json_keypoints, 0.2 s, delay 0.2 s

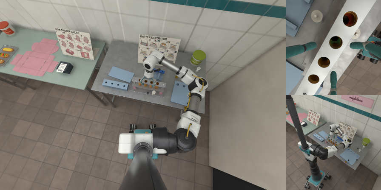R 520 -55 170, 0 0 -100, -98 22 0, 84, tips 0 -49 199, 41 24 199, -42 24 199. Base. Head 0 69. Camera 38 -6 1095, 36 0 -93, 0 -100 0
{"arm": {"points": [520.3, -54.7, 290.1, 570.6, -66.7, 170.0, 469.6, -43.8, 170.1], "thumb": [0.0, -48.5, 199.1], "index": [41.2, 24.4, 199.1], "middle": [-41.6, 24.5, 199.4]}, "base": [0.0, 0.0, 0.000], "head": [0.000, 1.198]}

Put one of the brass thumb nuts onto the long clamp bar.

{"arm": {"points": [545.1, -109.0, 316.5, 580.7, -112.0, 196.3, 508.5, -104.9, 196.7], "thumb": [0.0, -30.7, 199.2], "index": [27.1, 15.5, 199.1], "middle": [-27.5, 15.6, 199.4]}, "base": [0.0, 0.1, 0.000]}
